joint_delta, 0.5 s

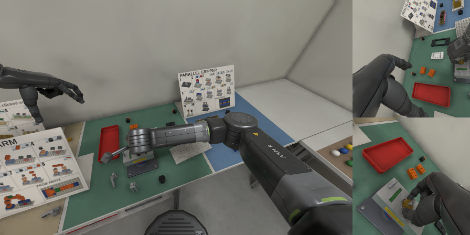R joints 73 -1 -93 99 38 -77 71, 366 180 963, 1 0 -100, 83 56 1, 9, tips 16 30 124, 16 62 126, 7 45 63, -10 43 56, -22 42 51. L joints 47 72 -5 113 96 -97 -1, 368 359 1214, 0 0 -100, -82 58 0, 96, tips 15 12 123, 23 -102 126, 6 -106 125, -10 -40 66, -21 -39 60. Torso joints 375. Base. Head 0 45. Camera 73 4 1469, 71 0 -71, 0 -100 0

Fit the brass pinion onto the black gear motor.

R499500500500500500500511t500493500i500510500m500500504r500499505l500499503 Lt500500501i500496498m500501500r500500499l501500499 B500500500 E500500
